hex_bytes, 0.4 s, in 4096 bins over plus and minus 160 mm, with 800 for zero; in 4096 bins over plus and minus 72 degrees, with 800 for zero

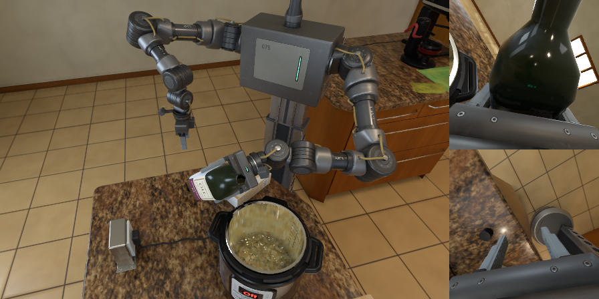R -166 766 893, 0 100 0, 2 0 100, 64. L -39 613 522, -90 18 -40, -41 -70 58, 82. Camera 908, 0 67 74, 100 0 0

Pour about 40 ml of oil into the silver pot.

8058057FD8008008006BF59B93FAA07C57999C958B
